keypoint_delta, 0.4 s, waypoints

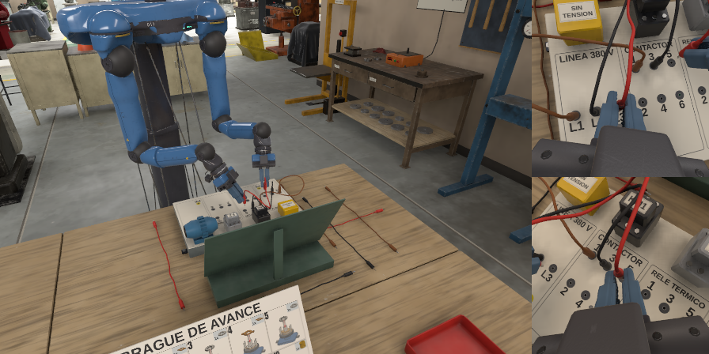R -110 745 1085, 57 79 -22, -37 0 -93, 11. L -19 742 1180, 4 81 -59, -100 1 -6, 11. Base. Camera 846, -1 51 86, 100 2 0

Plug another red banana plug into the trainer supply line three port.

R499519501495499490503499510 L500527513509483480489483478 B500500500
